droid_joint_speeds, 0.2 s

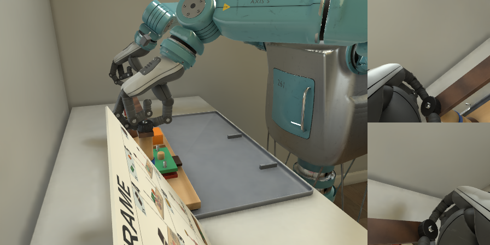R joints 119 13 -102 72 71 -90 95, 651 -107 186, 0 0 -100, 80 -60 0, 15, tips 17 26 107, 17 68 108, 6 44 63. L joints 120 42 -102 89 73 -68 57, 650 237 187, 0 0 -100, -100 -10 1, 14, tips 18 -26 107, 17 -68 108, 7 -44 64. Torso joints 210. Base. Camera 708 698 384, -26 -89 -37, -96 28 -1

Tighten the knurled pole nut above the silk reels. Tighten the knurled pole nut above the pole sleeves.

[0.03, 0.49, 0.04, 0.53, -0.04, 0.82, -1.17, 0.81, -0.003, -0.010, 0.000, -0.001, 0.010, 0.001, 0.000, 0.000, 0.000, 0.12, -0.22, -0.19, -0.03, -0.15, -0.44, 1.01, 0.81, -0.002, 0.007, 0.000, -0.005, -0.015, 0.001, 0.000, 0.000, 0.000, -0.001, 0.000, 0.000, 0.00]
